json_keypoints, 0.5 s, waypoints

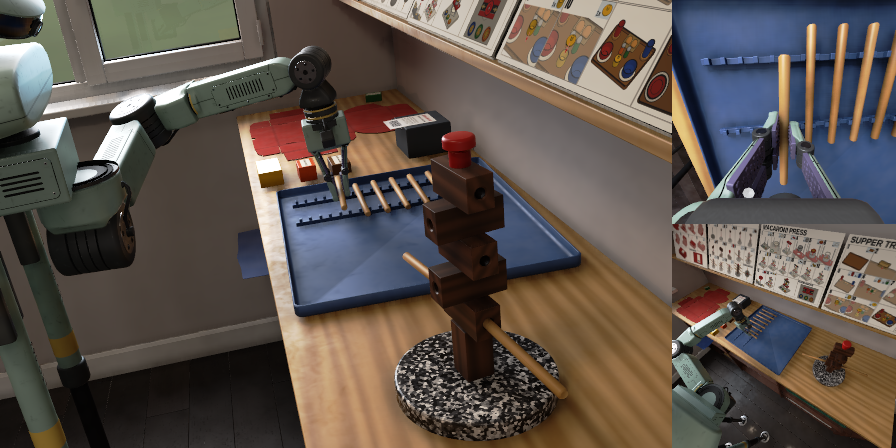R 675 195 62, 9 -1 -100, 98 -18 9, 10. Base. Camera 384 -1121 564, 19 90 -39, 96 -26 -13
{"arm": {"points": [664.0, 196.9, 181.3, 660.4, 198.1, 60.4, 689.9, 192.5, 63.2]}, "base": [0.0, 0.0, 0.000]}

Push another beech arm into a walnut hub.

{"arm": {"points": [614.5, 15.3, 224.0, 620.3, 9.5, 103.8, 637.0, -2.0, 106.9]}, "base": [0.0, 0.1, 0.000]}
